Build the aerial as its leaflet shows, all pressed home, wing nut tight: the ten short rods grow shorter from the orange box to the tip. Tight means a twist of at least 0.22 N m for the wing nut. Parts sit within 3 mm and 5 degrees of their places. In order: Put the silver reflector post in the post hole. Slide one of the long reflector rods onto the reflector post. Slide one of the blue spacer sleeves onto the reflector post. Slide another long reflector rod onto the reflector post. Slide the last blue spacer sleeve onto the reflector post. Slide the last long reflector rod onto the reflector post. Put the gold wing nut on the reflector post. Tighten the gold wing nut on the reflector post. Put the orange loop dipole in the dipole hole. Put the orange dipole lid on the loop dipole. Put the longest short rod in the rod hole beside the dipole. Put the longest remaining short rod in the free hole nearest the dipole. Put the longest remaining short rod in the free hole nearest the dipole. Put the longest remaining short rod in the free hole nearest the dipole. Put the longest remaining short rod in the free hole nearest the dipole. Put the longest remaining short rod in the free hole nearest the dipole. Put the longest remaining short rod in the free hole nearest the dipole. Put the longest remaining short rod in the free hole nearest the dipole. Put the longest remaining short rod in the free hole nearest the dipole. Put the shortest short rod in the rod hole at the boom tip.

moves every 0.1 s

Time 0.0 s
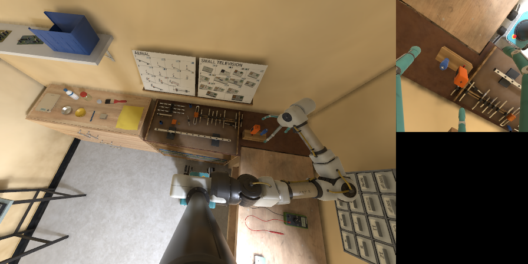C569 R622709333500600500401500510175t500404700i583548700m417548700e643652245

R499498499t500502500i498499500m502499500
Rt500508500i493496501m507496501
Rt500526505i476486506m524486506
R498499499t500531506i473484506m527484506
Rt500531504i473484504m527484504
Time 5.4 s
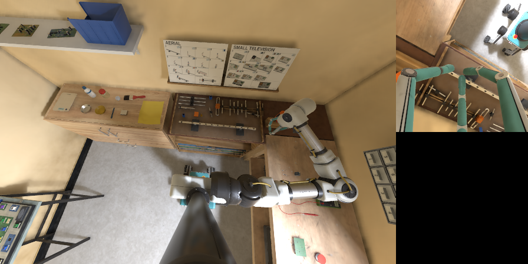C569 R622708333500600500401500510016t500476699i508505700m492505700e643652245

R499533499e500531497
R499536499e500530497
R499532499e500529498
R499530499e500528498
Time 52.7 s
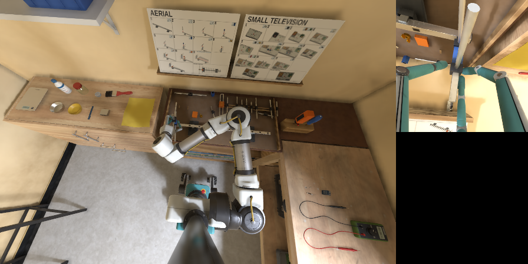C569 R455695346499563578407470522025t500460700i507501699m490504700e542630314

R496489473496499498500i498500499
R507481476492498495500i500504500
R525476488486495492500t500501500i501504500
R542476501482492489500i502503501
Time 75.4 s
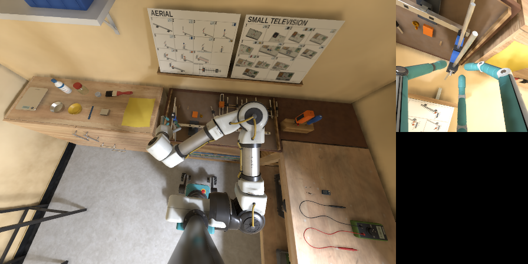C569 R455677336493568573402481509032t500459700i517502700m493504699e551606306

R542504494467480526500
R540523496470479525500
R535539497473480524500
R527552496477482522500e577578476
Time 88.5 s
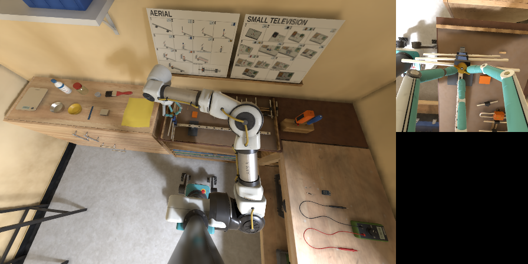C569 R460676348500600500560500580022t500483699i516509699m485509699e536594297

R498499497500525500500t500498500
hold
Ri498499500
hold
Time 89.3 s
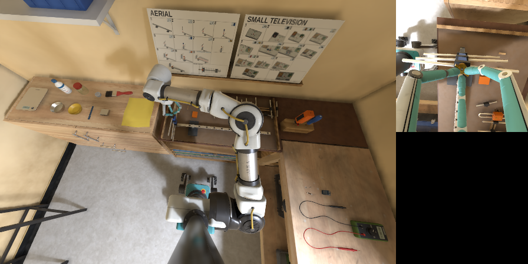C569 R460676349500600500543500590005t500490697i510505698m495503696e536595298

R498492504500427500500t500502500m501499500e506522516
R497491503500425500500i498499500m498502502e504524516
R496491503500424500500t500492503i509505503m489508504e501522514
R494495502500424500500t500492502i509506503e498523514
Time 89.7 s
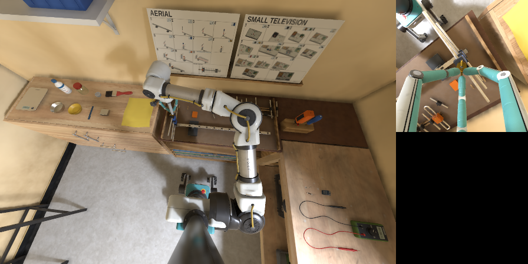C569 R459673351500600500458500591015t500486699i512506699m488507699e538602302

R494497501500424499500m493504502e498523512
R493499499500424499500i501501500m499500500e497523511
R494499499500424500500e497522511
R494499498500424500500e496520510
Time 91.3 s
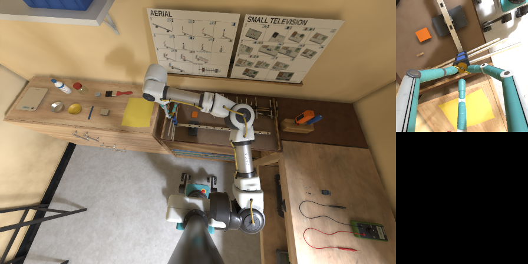C569 R456676350500600500409500458023t500483699i516508700m484509700e538616310

R503500502500576500500
R504499502500576500500e500484493
R505499500500576500500i498500500e501484493
R505499499500576500500e501483492
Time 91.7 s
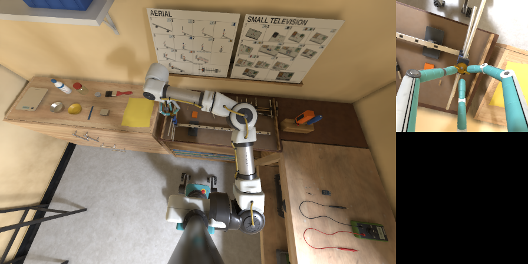C569 R458676351500600500410500543023t500483699i516509700m484509700e538611307

R504499498500576500500i498500500e501483491
R504499497500576500500e499481490
R503499495501576500500t500499501i497500500e499479488
R502499495501576500500i497500499e497479487
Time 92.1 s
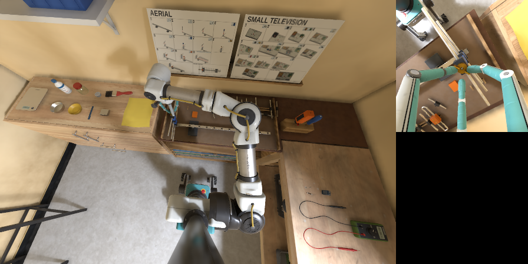C569 R460676350500600500477500597023t500483700i515509700m484509700e538604304

R501499494501576500500e495479486
R500500494500576500500e492479485
R499499494500572500500t500499500e492479483
R499499495500552500500
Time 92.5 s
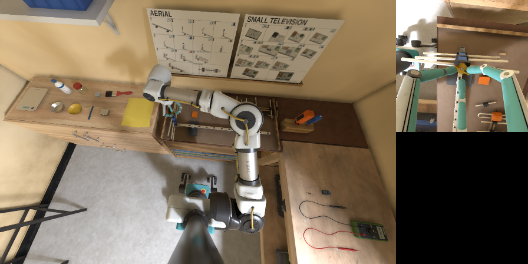C569 R460676349500600500559500581022t500483700i515509700m484509700e536596298

hold
hold
Ri499499499
Rt500499500
R499499499500496500500
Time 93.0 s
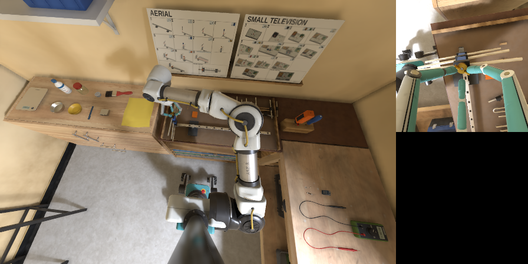C569 R460676348500600500570500572023t500483700i515509699m484509700e535594297

R499498501500476500500i498499500
R499496503500452500500e507516512
R498494504500433500500i499499500e507522516
R498492505500426500500t500501500i501500500e505522515
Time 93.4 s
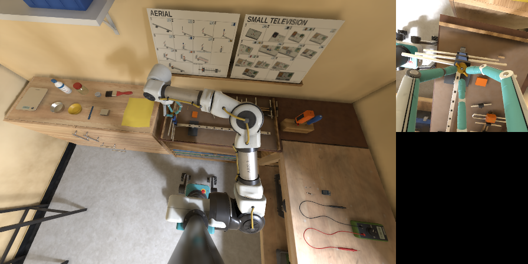C569 R460676349500600500533500594022t500482700i513508699m484509700e537597300

R496492503500425500500e503523515
R495492503500425500500e500523514
R494494502500424500500e499523513
R494496501500424500500e497522512
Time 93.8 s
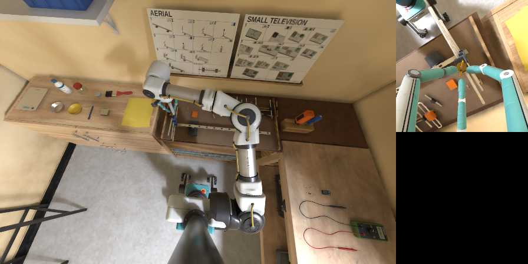C569 R459673351500600500449500586022t500483700i514508699m484509700e538605304

R493498500500424500500e497522511
R493499498500424500500e496521510
R493500497500424500500e495519509
R494500496500424500500e497519508
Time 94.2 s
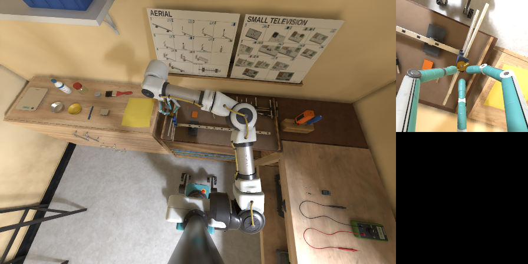C569 R457673351500600500401500514022t500483700i515508699m484509700e538611307

R495500495501424499500e498517507
R496500494501424500500e499518508
R497502494500424500500e500518507
R498506495500428500500e501518507
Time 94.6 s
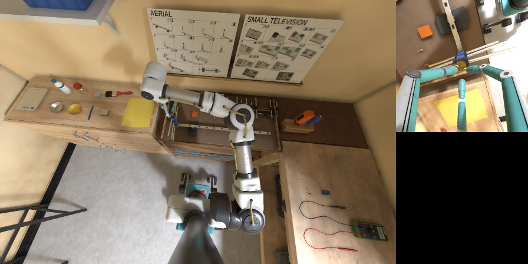C569 R456673349500600500419500441022t500483700i515508699m484509700e538617310

R499507496500449499500e501514505
R499508496501476500500
R499506500500516500500
R500504503500547500500
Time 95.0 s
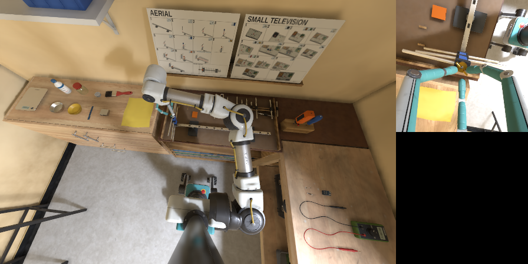C569 R456675348500600500457500410022t500483700i515508699m484509700e539620311

R500501504500567500500e497489496
R501500503500574500500e499484494
R502498503500575500500
R503499502500576500500i498501500
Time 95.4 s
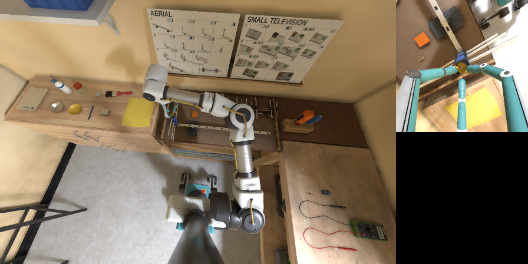C569 R457677350500600500405500468023t500483700i516508699m484509700e538616310

R504499502500576500500e501486494
R504499500500576500500i498501500e501484493
R505499499500576500500e500481492
R504499498500576500500e502483491
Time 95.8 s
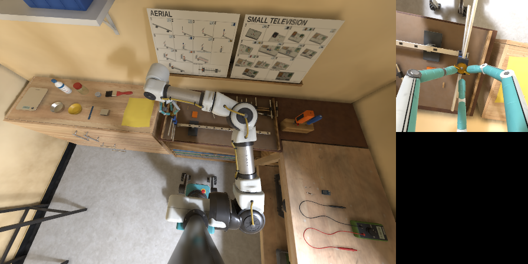C569 R458677351500600500415500553023t500483700i516509700m484509700e539610307

R504499497500576500500e500481490
R503499495500576500500e499480489
R502499495500576500500e496479488
R501499494501576500500t500499499i498500500e496479487
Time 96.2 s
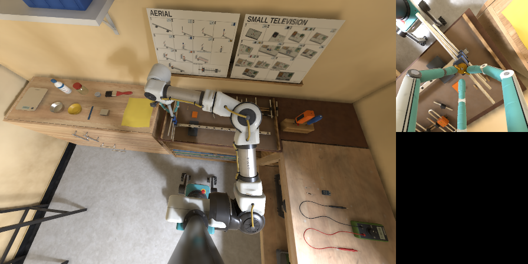C569 R460676350500600500487500599023t500483700i515509700m484509700e539603303

R500499494501576500500e494479486
R499499494500572500500e491479485
R499499495500552500500e492485489
R499499497500528500500t500500501
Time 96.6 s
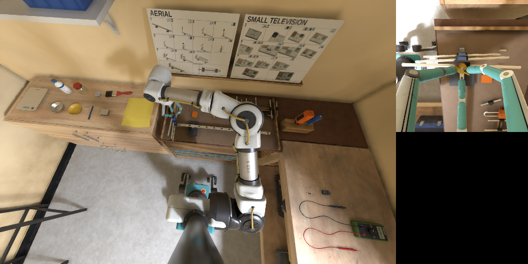C569 R460677349500600500564500577023t500483699i515509700m484509700e536595298

hold
hold
R499499499
R499499499500496500500
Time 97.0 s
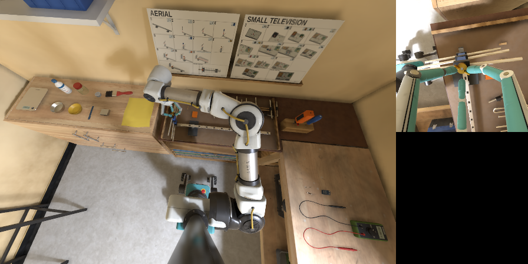C569 R460677349500600500570500571023t500483700i515509700m484509700e536595298

R499498501500475500500
R499496503500452500500i498499499e506518513
R498494504500433500500i499499499e504521515
R497492504500426499500i501500500e503524515
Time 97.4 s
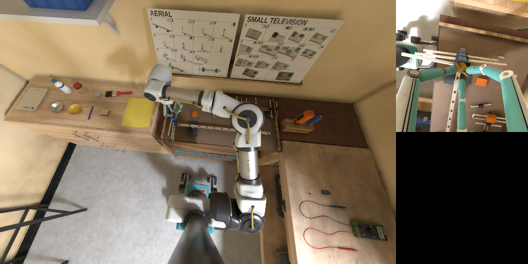C569 R460676349500600500533500594021t500483700i513509699m484509700e538599300

R496491503500424499500e500523514
R495492503500424500500e499522513
R495494503500425500500e497521512
R494497501500425500500e497521511
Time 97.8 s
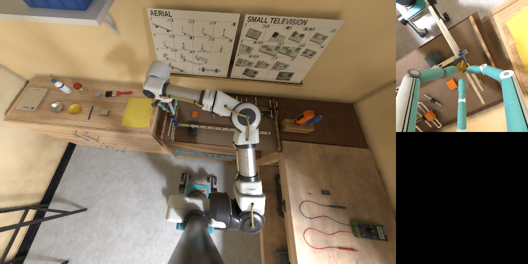C569 R459673351500600500448500586022t500483700i515509699m484509700e539605304

R494499500500424500500e497522511
R493499499500424500500e495521510
R494499497500424500500e496519509
R494499496500424500500e497520508
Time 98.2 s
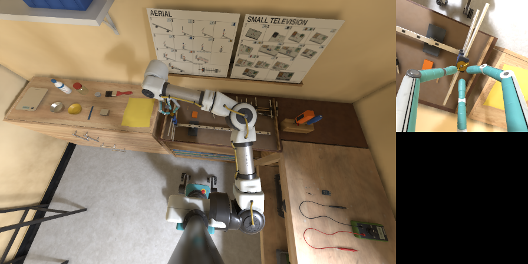C569 R457673351500600500401500514022t500483700i515509699m484509700e538612308

R495499495501424500500e497517508
R496501494501424499500e498518507
R497503494500424499500e499516506
R498504493500428499500e500517506
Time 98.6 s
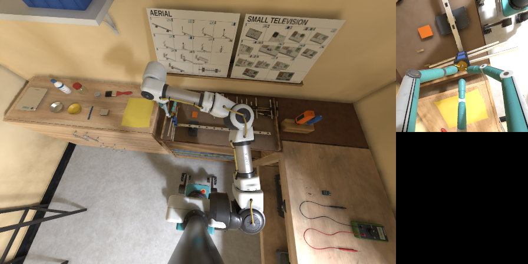C569 R456673349500600500419500441022t500483700i515509699m484509700e537617309

R498508495500449500500e502514505
R499510498500477500500e501511504
R499507501500516500500e501504501
R499503502500546500500
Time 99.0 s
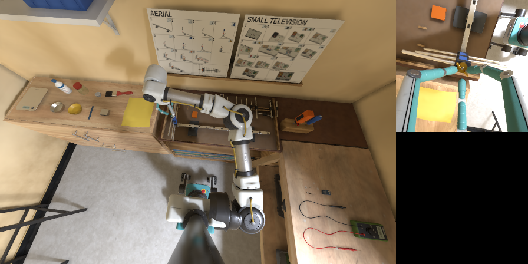C569 R456677349500600500457500410022t500483700i515509699m484509700e538621311

R500500503500566500500e499489497
R501499504500574500500
R503499504500576500500e501485494
R504499503500576500500e501484494
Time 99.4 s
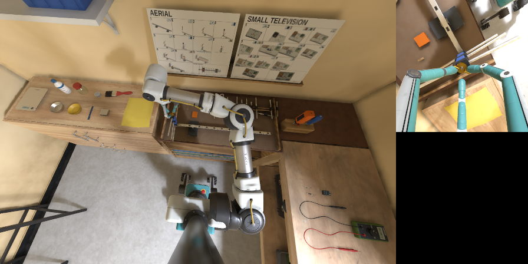C569 R456676350500600500409500458023t500483700i516509700m484509700e538617309

R504499501500576500500
R504499500501576500500
R504500499500576500500i498500499e502485493
R504499498500576500500i498500499e501483492
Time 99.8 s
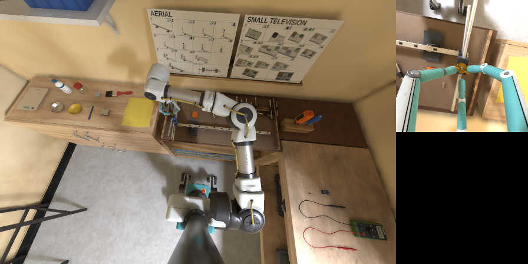C569 R458677351500600500415500553023t500483700i516509700m484509700e539612308

R504499496500576500500e500480490
R503499495500576500500i498500500e499479489
R503499494500576500500
R502499494500576500500t500499500
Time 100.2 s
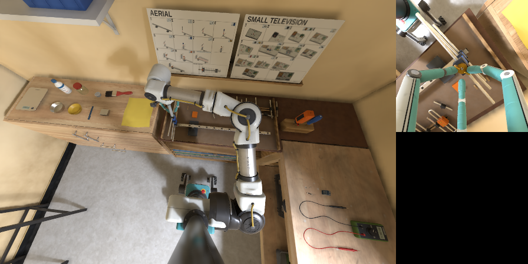C569 R460677350500600500477500597022t500483699i515509699m484509700e539604304

R500499494500576500500i499499500e494479486
R499499494501572500500e491479486
R498499495501552500500t500498500e492483488
R498499497
